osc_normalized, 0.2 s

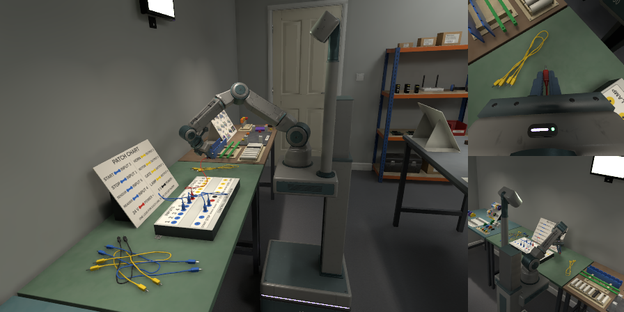R 536 56 130, -31 -59 -75, -88 47 -1, 11. Base. Camera 36 1477 639, 24 -92 -32, -97 -23 -5

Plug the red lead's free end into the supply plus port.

[-0.034, 0.100, 0.279, 0.227, -0.144, -0.206, 1.00, 0.000, 0.000, 0.000]
